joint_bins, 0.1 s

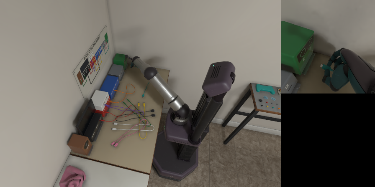R joints 27 57 -32 62 11 27 59, 580 -524 49, 37 -3 -93, -10 -100 0, 3, tips 19 34 106, 19 57 108, 7 45 63, -10 43 56, -22 42 51. Torso joints 586. Base. Camera 196 730 1220, 15 -61 -78, -97 -23 0

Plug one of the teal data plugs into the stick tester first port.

128 133 128 120 128 132 129 0 128 128 128 128 128 128 128 128 128 128 128 128 128 128 128 128 128 128 128
